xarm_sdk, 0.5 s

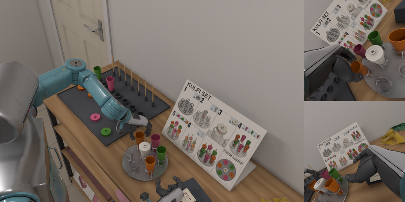R 517 -87 143, 10 93 -34, 99 -11 0, 29, tips 15 16 124, 15 77 125, 6 43 74. L 489 188 103, 1 0 -100, -99 -10 -1, 48, tips 15 -15 124, 21 -78 125, 4 -79 125. Base. Camera 275 -646 1083, 23 71 -67, 95 -30 1
right.set_servo_cartesian([516.9, -86.7, 142.6, -179.2, -70.1, 82.9])
right.set_gripper_position(259)
right.move_thumb(15.2, 16.0, 124.4)
right.move_index(15.0, 77.0, 125.0)
right.move_middle(6.5, 43.4, 73.7)
left.set_servo_cartesian([489.3, 187.8, 103.2, -179.2, 0.2, -84.3])
left.set_gripper_position(423)
left.move_thumb(14.6, -15.4, 124.4)
left.move_index(21.2, -77.7, 125.4)
left.move_middle(3.9, -78.6, 125.5)
base.move(0.0, 0.0, 0.0)

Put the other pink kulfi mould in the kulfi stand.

right.set_servo_cartesian([516.9, -86.8, 142.7, -179.3, -70.1, 83.0])
right.set_gripper_position(258)
right.move_thumb(15.8, 16.6, 124.4)
right.move_index(14.5, 77.4, 125.0)
right.move_middle(6.5, 43.7, 73.5)
left.set_servo_cartesian([488.7, 189.1, 126.5, -179.2, 0.2, -84.3])
left.set_gripper_position(429)
left.move_thumb(14.6, -14.6, 124.4)
left.move_index(21.1, -78.0, 125.4)
left.move_middle(3.9, -79.1, 125.4)
